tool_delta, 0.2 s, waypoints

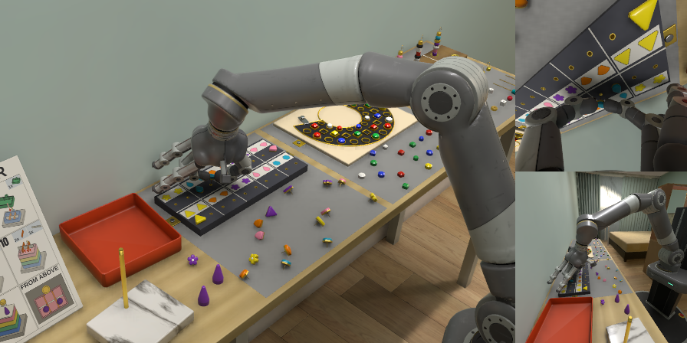R -57 899 1194, -14 93 34, -98 -9 -15, 8, tips 0 -17 158, 30 114 166, 0 14 160, -30 113 166. Base. Camera 939, 3 59 81, 100 -5 0

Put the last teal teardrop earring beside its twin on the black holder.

R503500503500498500492t500502499i500501499m500497499r500500499 B500500500
